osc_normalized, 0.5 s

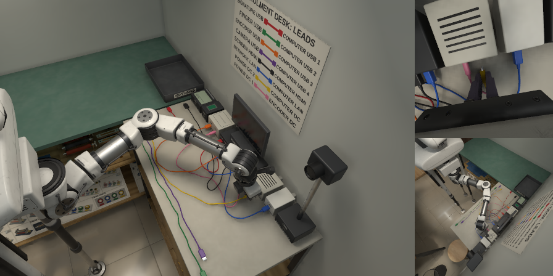R 831 -176 31, 18 0 -98, 0 -100 0, 10. Base. Camera 444 -601 976, 30 59 -75, 89 -45 1

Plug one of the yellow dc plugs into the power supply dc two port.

[0.086, -0.058, 0.005, 0.000, 0.000, 0.000, 1.00, 0.000, 0.000, 0.000]
